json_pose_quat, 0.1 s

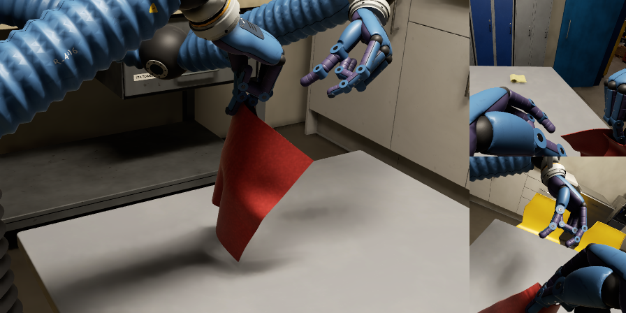R 812 -156 252, -14 26 -96, 87 48 0, 0, tips 17 30 144, 15 43 143, 7 37 68, -10 35 57. L 916 -71 270, -55 -56 -62, -71 71 0, 28, tips 16 -10 144, 15 -71 142, 6 -35 80, -9 -32 71. Camera 1002 -994 560, -21 89 -41, 97 24 3
{"right": {"position": [0.812, -0.156, 0.252], "rotation": [0.128, -0.502, -0.852, -0.076], "gripper": 0.000, "thumb": [0.017, 0.030, 0.144], "index": [0.015, 0.043, 0.143], "middle": [0.007, 0.037, 0.068], "ring": [-0.010, 0.035, 0.057]}, "left": {"position": [0.916, -0.071, 0.270], "rotation": [0.402, 0.345, -0.831, 0.168], "gripper": 0.028, "thumb": [0.016, -0.010, 0.144], "index": [0.015, -0.071, 0.142], "middle": [0.006, -0.035, 0.080], "ring": [-0.009, -0.032, 0.071]}}

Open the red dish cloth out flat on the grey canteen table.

{"right": {"position": [0.812, -0.155, 0.252], "thumb": [0.017, 0.062, 0.139], "index": [0.021, 0.014, 0.124], "middle": [0.007, 0.037, 0.066], "ring": [-0.009, 0.035, 0.058]}, "left": {"position": [0.916, -0.072, 0.270], "gripper": 0.025, "thumb": [0.015, -0.011, 0.144], "middle": [0.006, -0.034, 0.081], "ring": [-0.009, -0.032, 0.070]}}
